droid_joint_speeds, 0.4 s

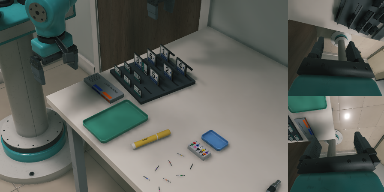R joints -8 44 83 -24 58 22, 714 -224 181, 0 0 -100, 0 -100 0, 94. L joints -8 38 95 -25 54 23, 659 236 181, -2 0 -100, -2 -100 0, 64. Camera 1525 -691 811, -56 55 -62, 69 72 1

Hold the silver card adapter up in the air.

[0.00, 0.00, 0.00, 0.00, 0.00, 0.00, 0.00, -0.15, 0.33, -0.24, 0.11, 0.25, -0.12, 0.62]
